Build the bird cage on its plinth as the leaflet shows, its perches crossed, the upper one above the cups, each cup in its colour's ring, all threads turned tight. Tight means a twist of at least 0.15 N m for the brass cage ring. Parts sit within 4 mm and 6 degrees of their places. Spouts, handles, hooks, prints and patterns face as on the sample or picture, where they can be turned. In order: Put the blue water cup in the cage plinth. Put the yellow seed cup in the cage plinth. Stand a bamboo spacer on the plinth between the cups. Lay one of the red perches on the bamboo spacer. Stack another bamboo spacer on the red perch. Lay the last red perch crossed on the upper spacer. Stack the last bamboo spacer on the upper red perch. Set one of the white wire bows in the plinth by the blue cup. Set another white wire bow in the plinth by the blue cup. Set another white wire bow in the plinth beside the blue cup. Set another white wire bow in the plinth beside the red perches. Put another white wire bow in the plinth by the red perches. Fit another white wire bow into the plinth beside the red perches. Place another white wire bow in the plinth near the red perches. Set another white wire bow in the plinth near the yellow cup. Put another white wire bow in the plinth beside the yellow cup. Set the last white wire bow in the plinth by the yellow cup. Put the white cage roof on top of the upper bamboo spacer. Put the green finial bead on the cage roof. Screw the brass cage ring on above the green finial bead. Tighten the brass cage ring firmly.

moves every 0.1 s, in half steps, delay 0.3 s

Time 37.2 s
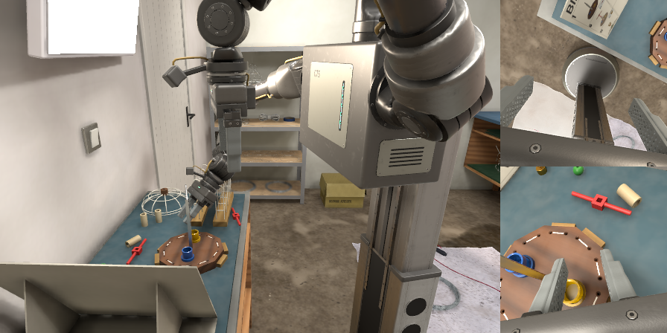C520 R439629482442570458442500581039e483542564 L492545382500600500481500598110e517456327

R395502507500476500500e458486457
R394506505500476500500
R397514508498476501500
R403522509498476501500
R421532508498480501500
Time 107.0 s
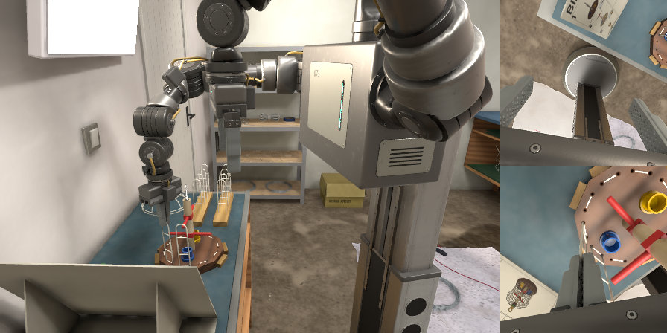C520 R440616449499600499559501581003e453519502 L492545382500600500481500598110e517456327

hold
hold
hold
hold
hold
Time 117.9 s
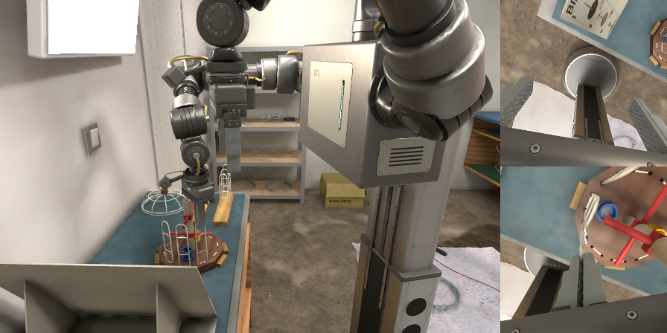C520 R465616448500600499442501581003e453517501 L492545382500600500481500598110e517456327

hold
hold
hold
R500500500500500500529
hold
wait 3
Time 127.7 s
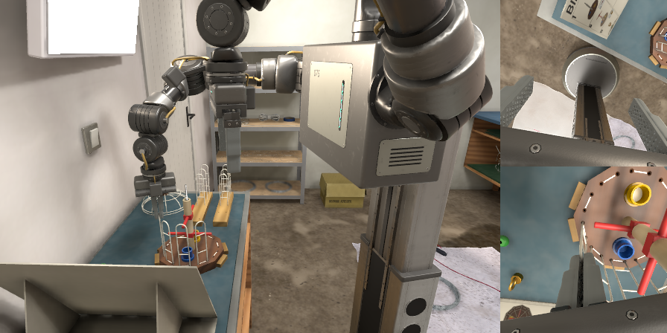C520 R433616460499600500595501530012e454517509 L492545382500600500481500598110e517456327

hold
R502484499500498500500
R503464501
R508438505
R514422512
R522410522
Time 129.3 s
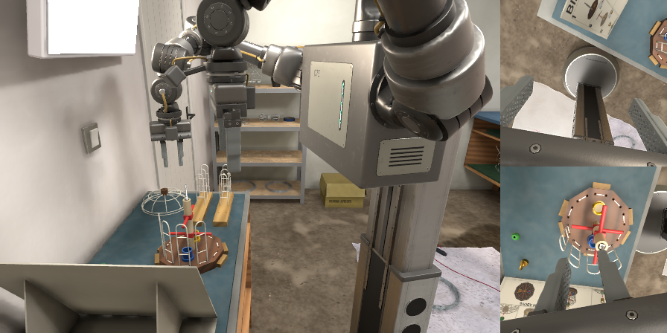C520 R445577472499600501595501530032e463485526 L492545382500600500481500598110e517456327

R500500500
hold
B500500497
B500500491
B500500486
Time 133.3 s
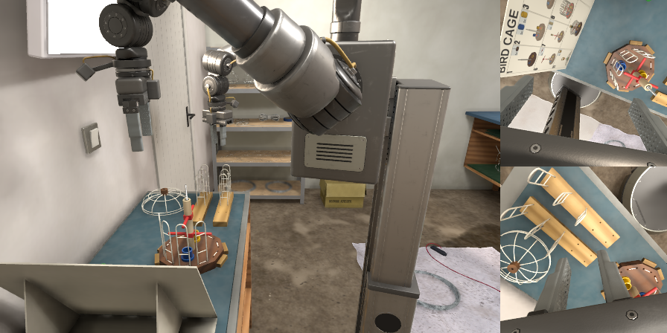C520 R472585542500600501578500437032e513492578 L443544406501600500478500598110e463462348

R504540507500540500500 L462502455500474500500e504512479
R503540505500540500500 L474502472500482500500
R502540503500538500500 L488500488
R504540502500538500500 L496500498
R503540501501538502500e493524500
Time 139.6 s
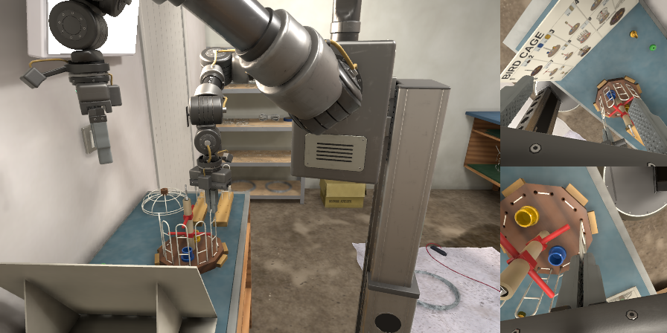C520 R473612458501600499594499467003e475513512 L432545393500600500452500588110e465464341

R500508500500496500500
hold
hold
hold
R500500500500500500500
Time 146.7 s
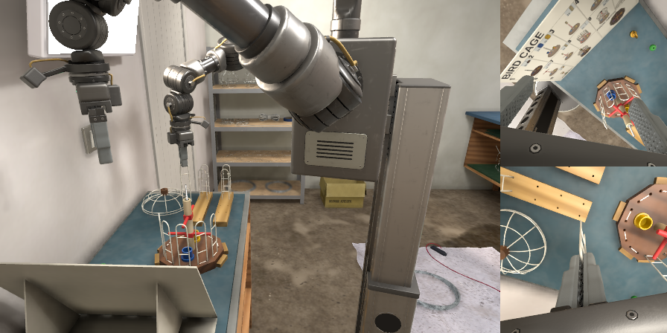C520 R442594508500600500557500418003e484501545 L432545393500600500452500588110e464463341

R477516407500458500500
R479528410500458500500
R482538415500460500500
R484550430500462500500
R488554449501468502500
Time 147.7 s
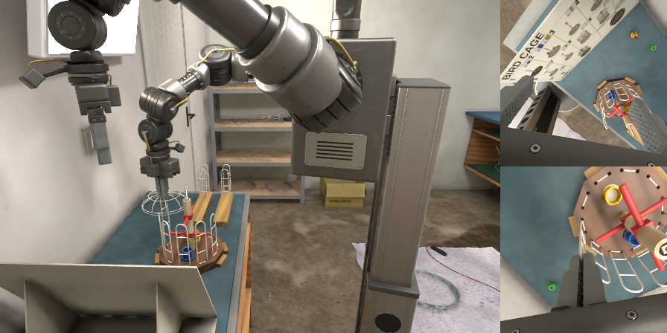C520 R433608473500600500593500464003e475511510 L432545393500600500452500588110e464464341

hold
R501508497
R500518500499498498500
R500526500499496498500
R498526501
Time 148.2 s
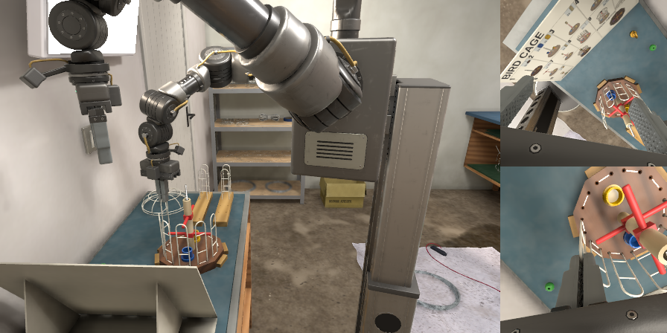C520 R433609473500600500594500465003e475512510 L432545393500600500452500588110e464464341

R500524500500496500500
R500520500500496500500
R500514500500496500500
R500508500498496501500
R500506500
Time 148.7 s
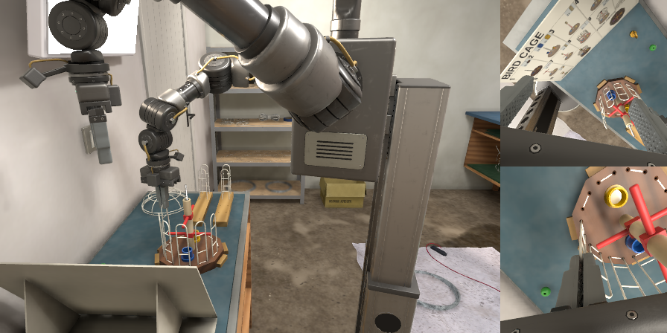C520 R433615473501600499595499468003e475516508 L432545393500600500452500588110e464464341

hold
R500504500
hold
hold
R500500500500500500500
hold
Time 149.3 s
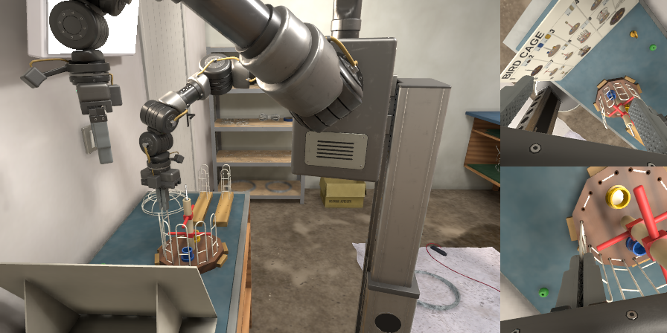C520 R433616473501600499595499469003e475517508 L432545393500600500452500588110e464464341

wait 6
R500500500500500500529
hold
hold
hold
hold
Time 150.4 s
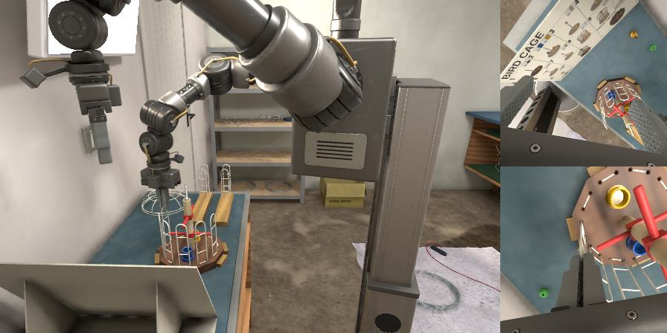C520 R433616473501600499595499469012e475517508 L432545393500600500452500588110e464464341

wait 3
R502480503500502500500
R505458509500506500500
R514436527500516500500
R528430546500528500500
R538432571500536500500
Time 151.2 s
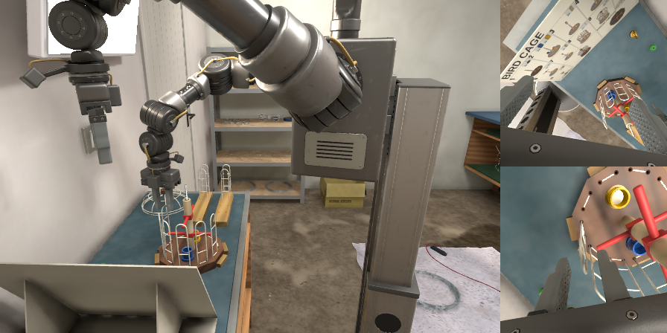C520 R433614473501600499595499468032e475514510 L432545393500600500452500588110e464464341

R545446587500540500500e524458607
R551462600500540500500e532468611
R553472604502542499500e538474610
R551480605501542497500
R549486606499542498500
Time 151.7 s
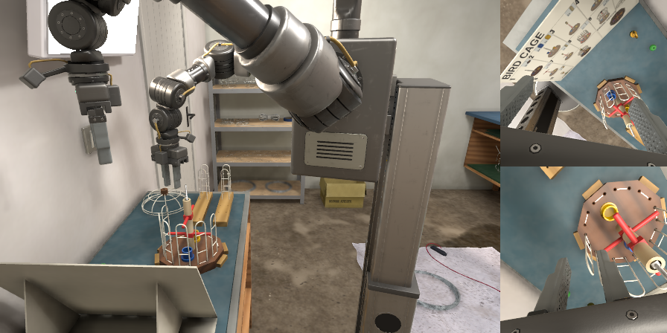C520 R441599488499600499583500445032e480503533 L432545393500600500452500588110e465464341

R551492609499542498500
R550496610500542500500
R549502608502540499500e561496587
R548508607502540499500
R548514604502540499500
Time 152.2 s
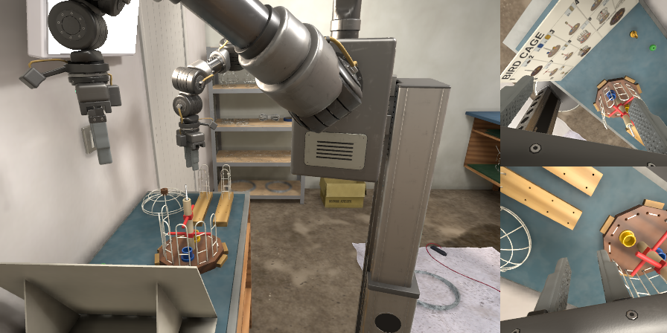C520 R453595514500600499559499419032e492502559 L432545393500600500452500588110e465464341

R548522604500542500500
R549532601500542500500
R547544598500542500500e567530560
R544558585501540497500e553534545
R537566569502536499500e541540534
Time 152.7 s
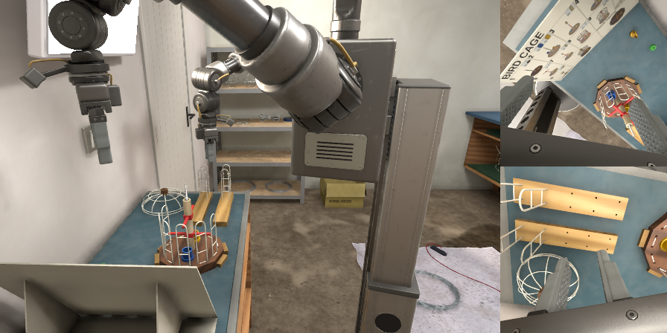C520 R465598540499600500527500404032e509505579 L432545393500600500452500588110e465464341

R526570543500526500500e528542523
R513562525500518500500
R505544509
R502526503
R502512499501500502500
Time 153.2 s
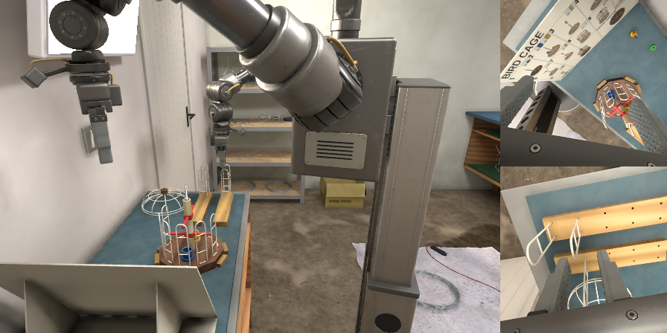C520 R474613557500600500498500400032e518514586 L432545393500600500452500588110e464464341

R500504500
hold
hold
hold
R499500498500500500468
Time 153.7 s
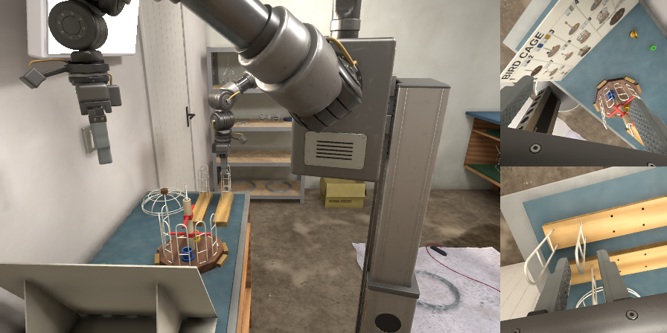C520 R474618558500600500495500400032e518517586 L432545393500600500452500588110e464464341

hold
hold
hold
hold
hold
hold
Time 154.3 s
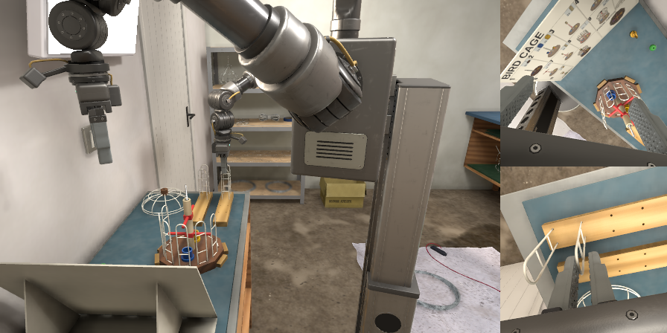C520 R474618558500600500495500400003e518517586 L432545393500600500452500588110e464464341

hold
R500480500500498500500
R501458497500494500500
R499438491500486500500
R501434483500478500500
R499438468500470500500
R500446453500464500500
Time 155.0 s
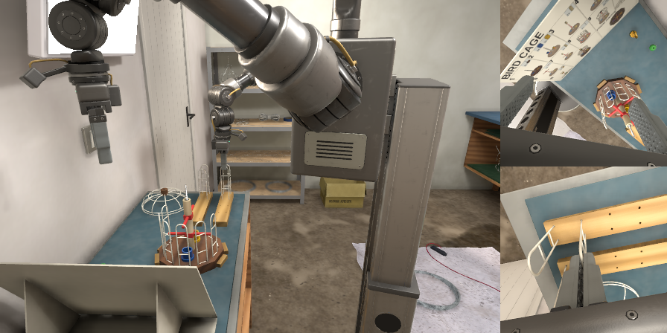C520 R474612557499600500500500400003e519513587 L432545393500600500452500588110e464464341

R498458443499460498500e471468475
R496466435499460498500e467466473
R497474432500460500500
R499478428500460500500
R499482428500460500500
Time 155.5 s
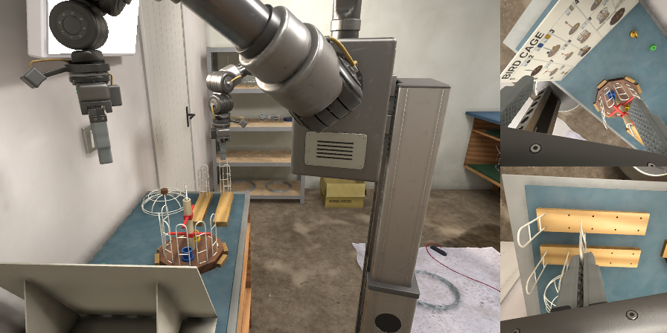C520 R473599546500600500529500404003e515504583 L432545393500600500452500588110e465464341

R499484428500460500500
R499486428500460500500
R499488428500460500500
R498490427500460500500
R498492427500460500500e456486447
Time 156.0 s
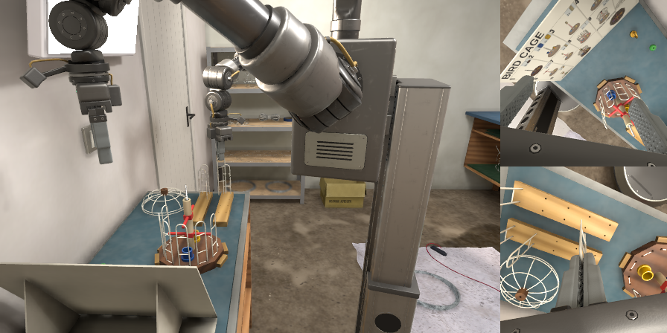C520 R473595529499600500560500420003e505501574 L432545393500600500452500588110e465464341

R500496426500460500500
R500496426500460500500
R500500426497460499500
R500500426497460499500
R501504427500460500500
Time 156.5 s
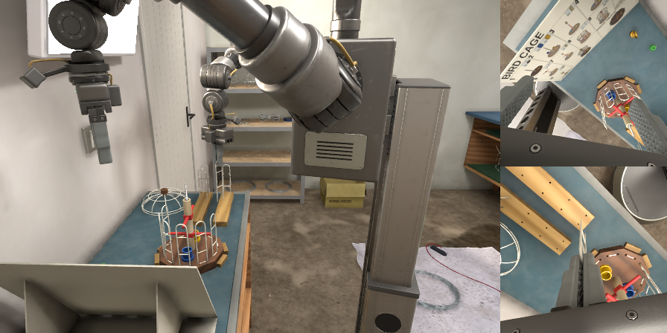C520 R473593511499600500583501445003e494498561 L432545393500600500452500588110e465464341

R501506427500460500500
R501510427500462500500
R502514429500462500500e468506435
R502520429500460500500e469506430
R501524432498460501500
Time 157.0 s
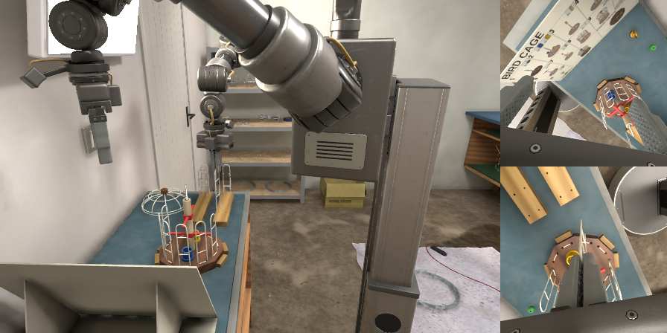C520 R473594493500600500597500476003e486499546 L432545393500600500452500588110e465464341

R501532436498460501500
R501538443498462501500
R503544454500464500500
R500544465500468500500
R499538479500476500500
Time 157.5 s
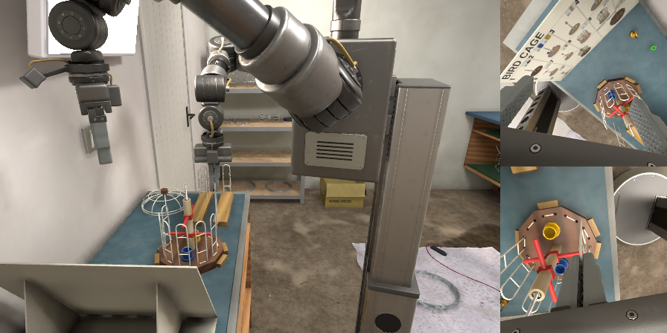C520 R474601476500600499600500509003e479504531 L432545393500600500452500588110e465464341

R499526491500486500500
hold
R501504502
hold
hold
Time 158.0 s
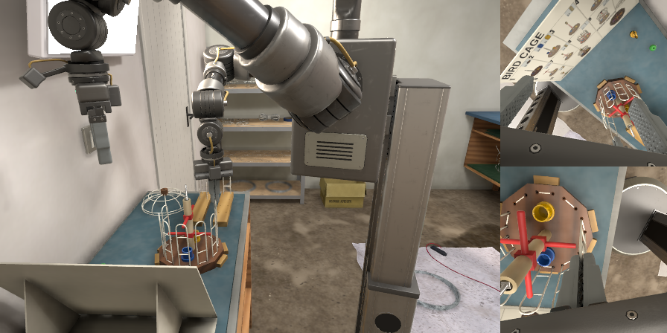C520 R474609471501600500596500527003e477510524 L432545393500600500452500588110e465464341

hold
R502508499
R502516499500498500500
R502524499500496500500
R500526500500496500500
R501526502500496500500
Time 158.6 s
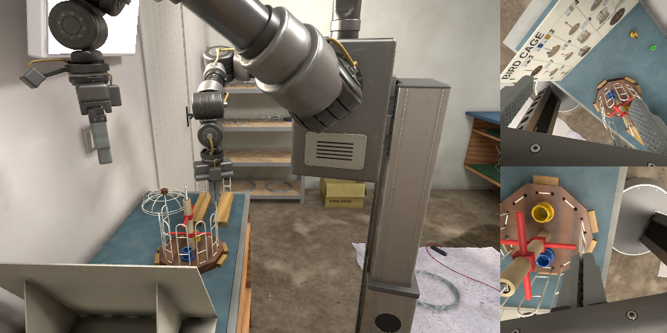C520 R474611471500600500596500527003e477511524 L432545393500600500452500588110e465464341

R501520502500496500500
R501514502500496500500
R500508500500496500500
R500506500
hold
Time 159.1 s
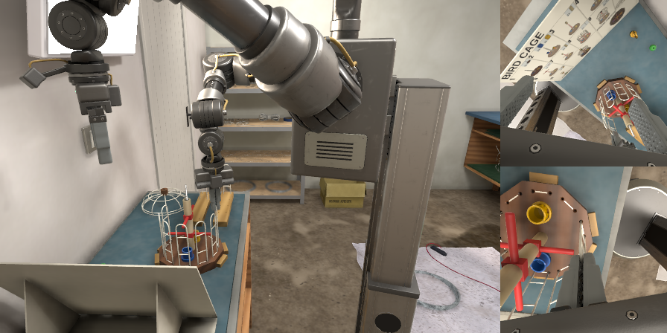C520 R474616471501600499595500530003e477515524 L432545393500600500452500588110e465464341

hold
R500500500500500500500
hold
hold
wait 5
R500500500500500500529
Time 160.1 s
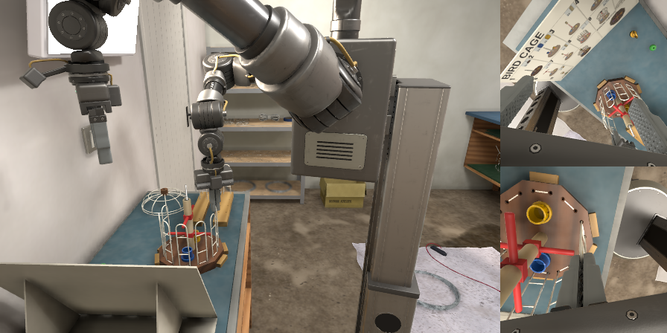C520 R474616471501600499595500531003e477516524 L432545393500600500452500588110e465464341

hold
hold
hold
hold
hold
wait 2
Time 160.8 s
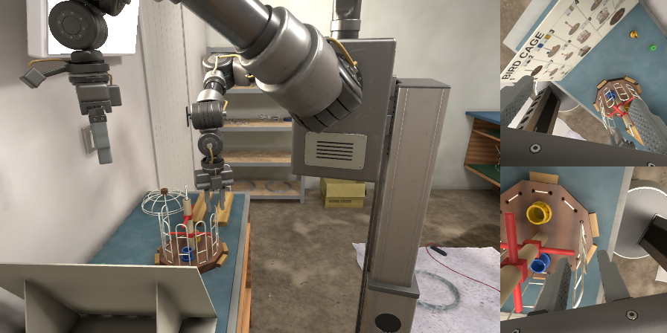C520 R474616471501600500595500531032e477516524 L432545393500600500452500588110e465464341

R502482503500496500500
R501462509500492500500
R496442528500484500500
R489434548500474500500
R481438574500468500500
R476450592500464500500
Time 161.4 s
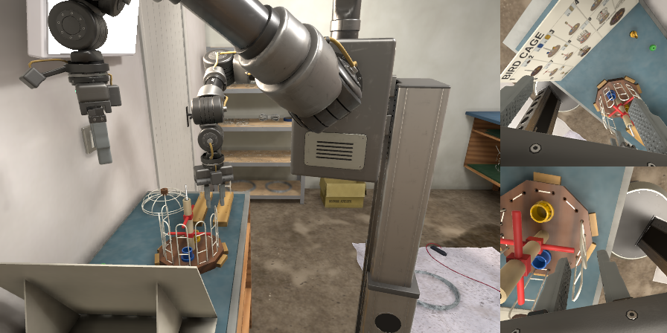C520 R473610473501600500593500536032e477511526 L432545393500600500452500588110e465464341

R473466603500462500500
R470476606500460500500e539464577
R467484608500460500500
R467490608500460500500
R467496608501460502500
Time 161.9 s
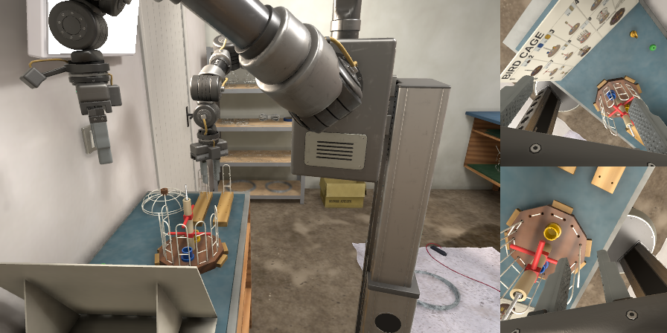C520 R467599495500600499578500562032e485499545 L432545393500600500452500588110e465464341

R467500608501460502500
R465504609501460502500
R466508611500462500500e528498539
R470514609502462499500e526502536
R472518608501460502500e525520538
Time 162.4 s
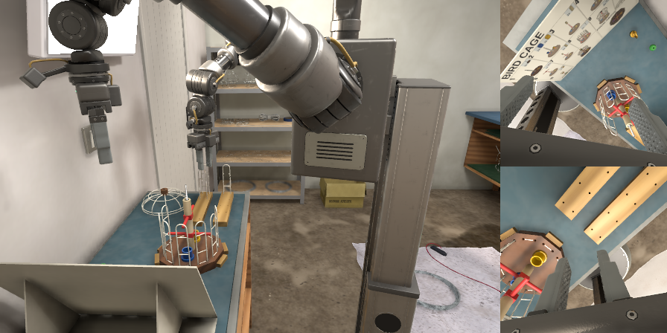C520 R459598521500600499553500585032e494496561 L432545393500600500452500588110e465464341

R477528605501460502500e525542541
R478536604501460502500e523548538
R485550591500464500500e513554525
R487558575500466500500e509554518
R493562546501476502500e501550509
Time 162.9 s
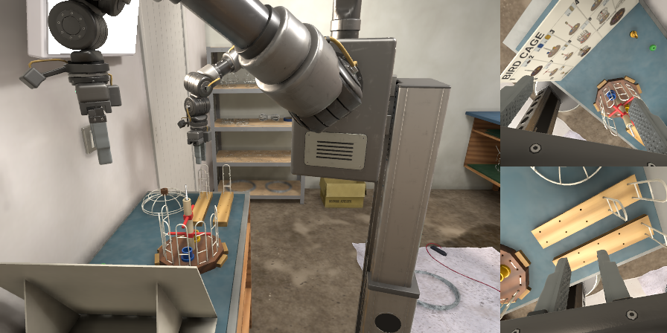C520 R452603548500600500523500597032e500503570 L432545393500600500452500588110e465464341

R496556524501484502500e497540502
R498538508e496526498
R501526502
hold
hold
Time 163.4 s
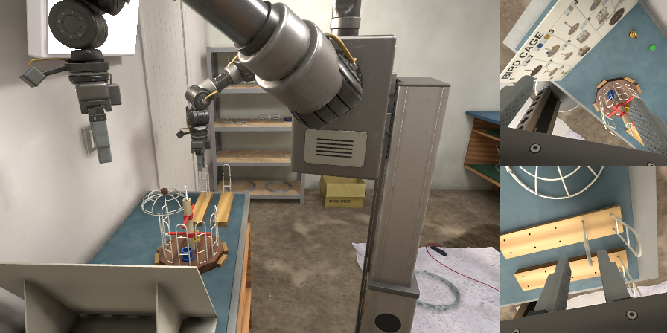C520 R450617559500600499505501600032e501514572 L432545393500600500452500588110e464464341

hold
hold
hold
R500500500500500500468
hold
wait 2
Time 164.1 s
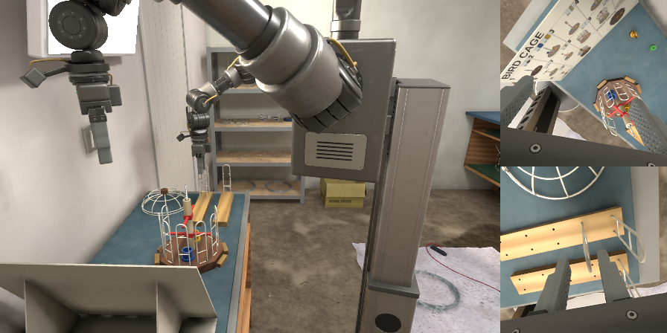C520 R450618559500600500505500600032e501514572 L432545393500600500452500588110e465464341

hold
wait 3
R501480497500498500500
R500458493500496500500
R497438476500492500500
R498434457500486500500
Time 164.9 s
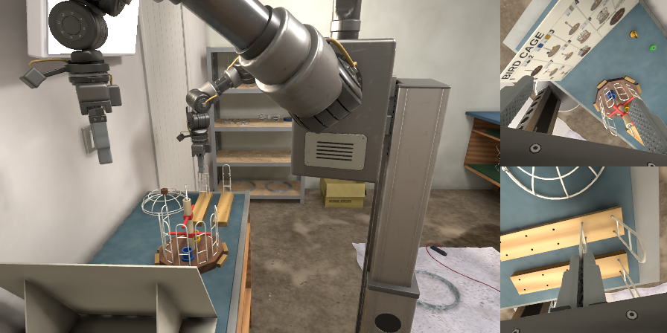C520 R450618559500600500505500600003e501514572 L432545393500600500452500588110e465464341

R493440430500480500500
R490454410502478499500
R488470395502476499500
R485482390500476500500
R484490388499474498500
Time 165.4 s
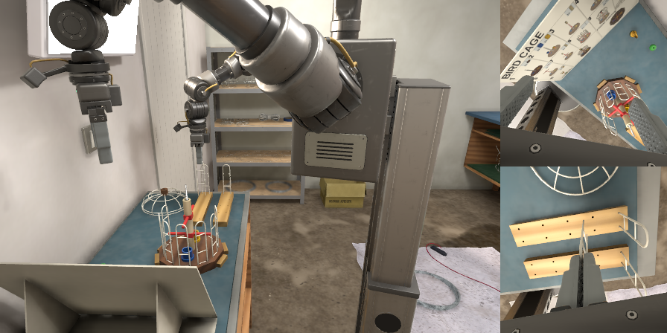C520 R449604549499600500494500600003e499504568 L432545393500600500452500588110e465464341

R484494388499474498500e454494432
R484496388500474500500e456492426
R484498388498476501500e459494424
R486502387498476501500
R485506390498476501500
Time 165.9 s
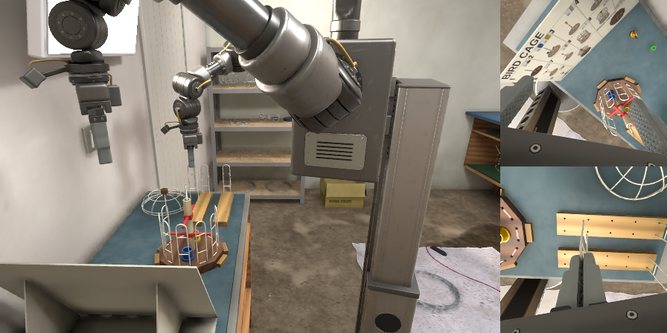C520 R446600522500600500473500596003e488502553 L432545393500600500452500588110e465464341

R489514392500474500500
R490520398500476500500
R492530414500480500500
R493534434498486501500
R498532462498490501500
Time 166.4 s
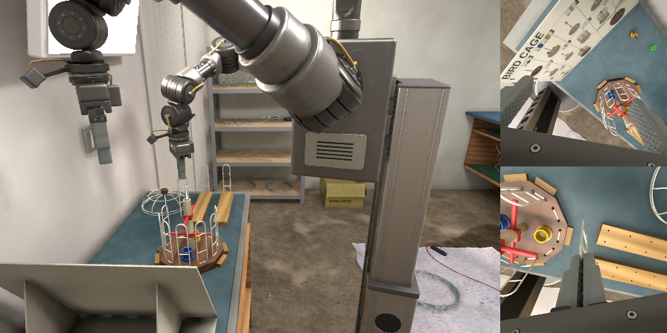C520 R443602495500600500453500588003e480504532 L432545393500600500452500588110e465464341

R500522484
hold
R500504500
hold
hold
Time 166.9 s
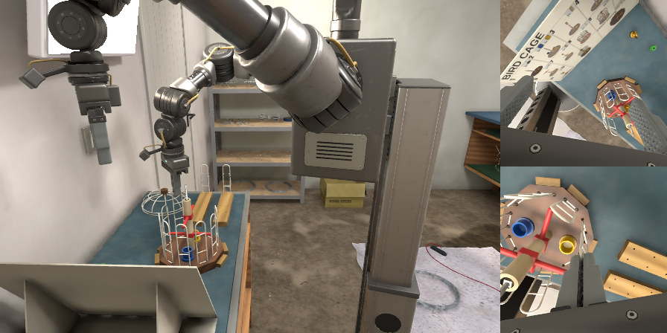C520 R442609483500600499445500583003e477509524 L432545393500600500452500588110e465464341

hold
R501508502
R501516502497498499500
R501524502
R499526503498496501500
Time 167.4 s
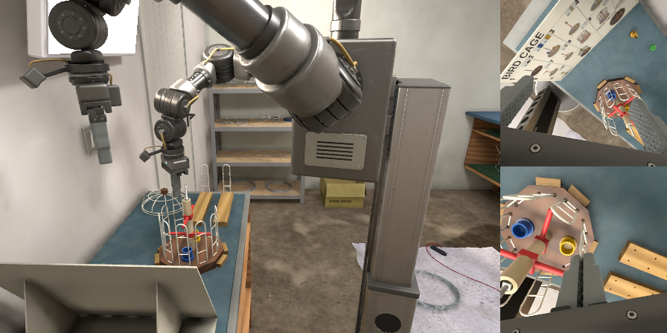C520 R441609483500600499445500583003e477510524 L432545393500600500452500588110e465464341

R500524500500496500500
R500520500500496500500
R500514500500496500500
R500510500
hold
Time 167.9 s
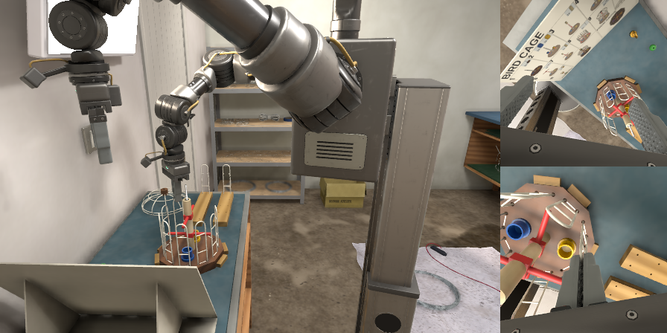C520 R442615483500600498443502582003e477514524 L432545393500600500452500588110e465464341

hold
hold
R500500500
hold
hold
hold
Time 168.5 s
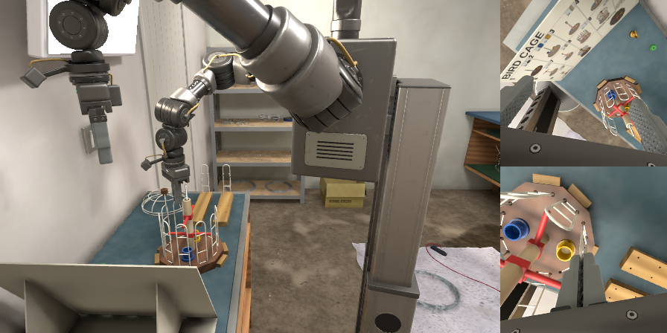C520 R441616483500600498442501581003e477514524 L432545393500600500452500588110e465464341

R500500500500500500529
hold
hold
hold
hold
hold
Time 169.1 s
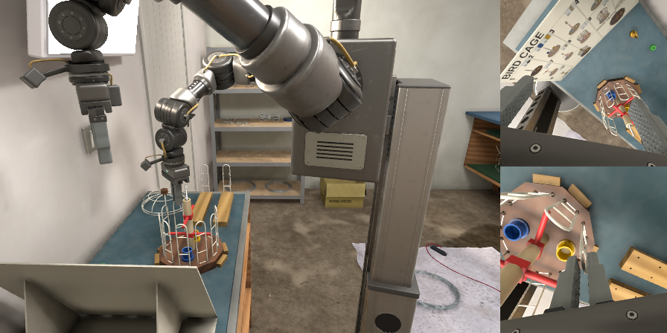C520 R441616483500600498442502581025e477514524 L432545393500600500452500588110e465464341

R503482505
R507464512500504500500
R514448531500510500500
R523446554500516500500
R532454576500522500500
